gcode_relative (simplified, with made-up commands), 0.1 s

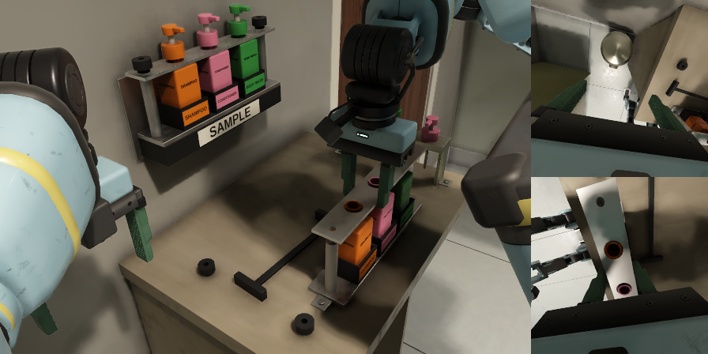R 390 -43 928, 0 0 -100, 100 -1 0, 45. L 518 322 978, 0 0 -100, 0 -100 0, 110. Base. Camera 162 465 1309, 54 -65 -54, -79 -61 -6

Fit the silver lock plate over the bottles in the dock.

T1 G91 G1 X-0.4 Y0.0 Z-3.6 A0.0 B0.0 C0.0 S38.6
